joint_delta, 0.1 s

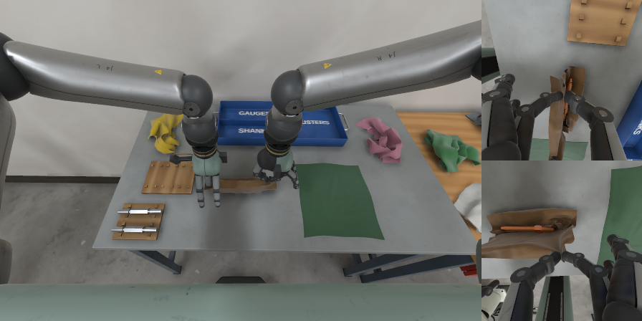R joints 106 24 -115 116 -67 5 -90, 444 -88 132, 0 1 -100, 0 -100 -1, 0, tips 0 -10 144, 23 77 145, 0 7 144, -23 77 145. L joints 100 24 -111 113 -71 3 -3, 449 89 116, -1 0 -100, 100 -1 -1, 0, tips 0 12 144, 23 -79 145, 0 -5 143, -23 -77 145. Torso joints 813. Base. Head 0 54. Camera 129 0 669, 58 0 -81, 0 -100 0

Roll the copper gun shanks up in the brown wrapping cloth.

R511500506481493526484500t500511494i500501500m500483492r500501500 L525495488488510524492501t500487494i500500500m500515493r500500500 T499 B500500500 E499500
